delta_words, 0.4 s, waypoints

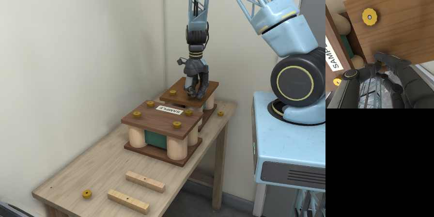R 135 573 1226, 1 100 -1, 70 0 71, 12, tips 0 -7 171, 30 -7 172, 0 27 178, -30 -9 172. Base. Camera 754, -1 47 88, 100 3 0

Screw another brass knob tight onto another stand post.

R left 1 down 2 tipaway 0 open 19t500482504i500515503m500509500r500519504 B500500500
